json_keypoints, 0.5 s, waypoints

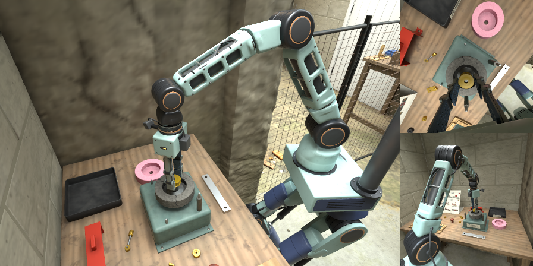R 530 117 987, 0 0 -100, -36 -93 0, 40. Base. Camera 474 648 1527, -3 -82 -58, -100 4 0
{"arm": {"points": [530.2, 116.7, 1106.9, 541.1, 145.0, 986.9, 519.2, 88.9, 986.8]}, "base": [0.0, 0.0, 0.000]}

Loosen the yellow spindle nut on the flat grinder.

{"arm": {"points": [530.5, 114.7, 1106.3, 523.9, 138.7, 986.6, 537.7, 93.3, 986.1]}, "base": [-0.2, 0.2, 0.000]}
